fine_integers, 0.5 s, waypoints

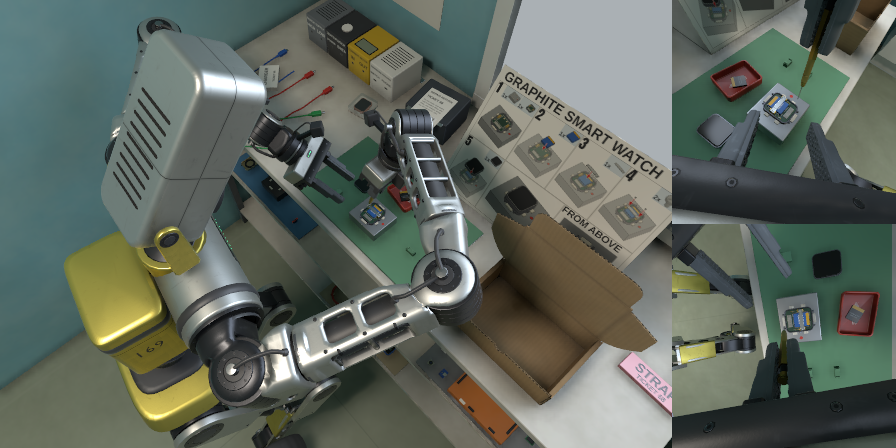R 422 12 161, -17 19 -97, 96 24 -12, 8. L 386 85 111, 48 -63 -61, -80 -60 0, 51. Base. Camera 90 -458 1017, 22 45 -86, 85 -52 -5
42247,1249,16090,-17987,-22584,-725,850,38557,8485,11088,22498,-11230,11039,5059,0,0,0

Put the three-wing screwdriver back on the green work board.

41471,-3746,16066,-16060,-19489,-1551,4,38437,542,15509,22955,-10649,11225,2463,-4,-3,-3
